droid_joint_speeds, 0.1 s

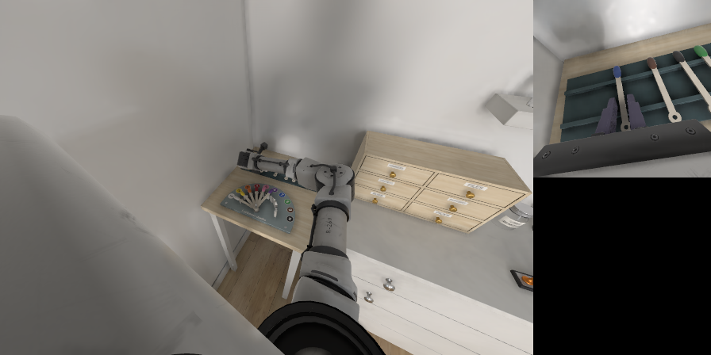R joints -8 90 -108 80 43 -69 -85, 802 452 830, 72 12 -68, 17 -99 0, 18. Torso joints 622. Camera 237 47 1418, 59 41 -70, 57 -82 0

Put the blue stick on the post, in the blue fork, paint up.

[0.00, 0.00, 0.00, 0.00, 0.00, 0.00, 0.00, 1.00, 0.000]
